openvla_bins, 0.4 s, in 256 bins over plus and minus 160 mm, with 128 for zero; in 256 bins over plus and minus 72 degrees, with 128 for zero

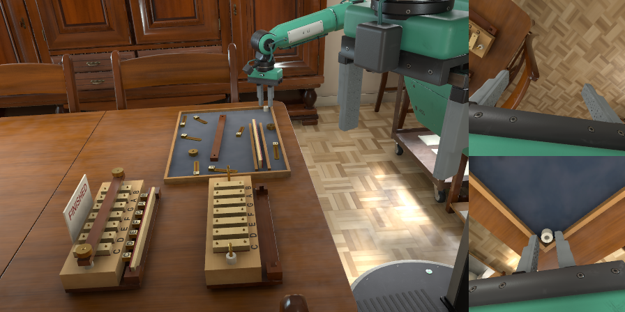R 109 -187 1448, 6 87 48, -87 -19 45, 24. L 154 -17 405, 6 87 48, 48 40 -78, 110. Base. Camera 576, -6 -88 -48

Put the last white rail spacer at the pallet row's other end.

128 134 132 128 128 128 57 128 128 128 128 128 128 255 128 128 128
